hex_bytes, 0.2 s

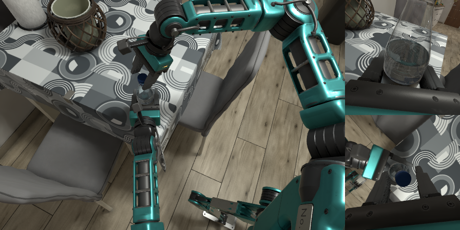R -70 494 374, -37 93 -5, -58 -19 80, 50. L -69 620 400, -6 17 98, 100 0 6, 62. Camera 716, 4 89 46, 100 -4 0

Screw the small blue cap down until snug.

7E57FB80897E6A23877678007FF80080080080065C
